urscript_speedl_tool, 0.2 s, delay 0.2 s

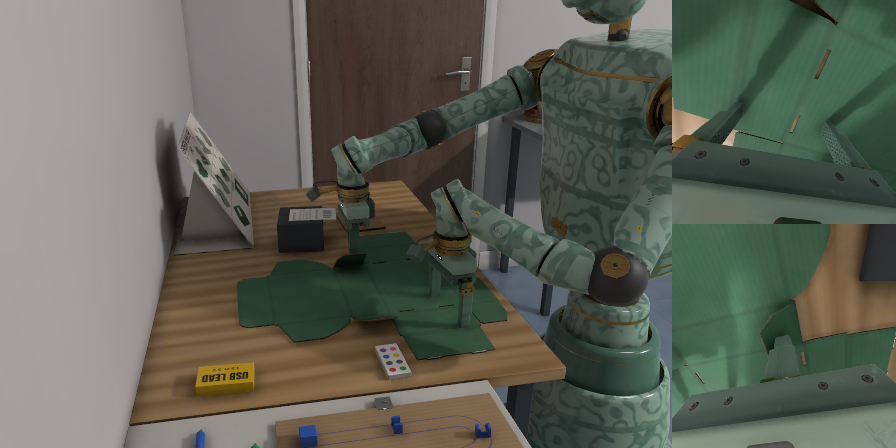R 25 541 1172, 0 100 0, -18 0 98, 0. L 204 580 989, 0 100 0, -29 0 96, 110. Base. Camera 595, -1 38 93, 100 3 0

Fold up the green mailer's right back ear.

speedl(in_tool([-0.002, 0.031, -0.034, 0.00, 0.00, 0.00]), a=5) # right
rq_move(255) # right
speedl(in_tool([0.000, 0.000, 0.000, 0.00, 0.00, 0.00]), a=5) # left
rq_move(0) # left
set_base([0.000, 0.000, 0.00])
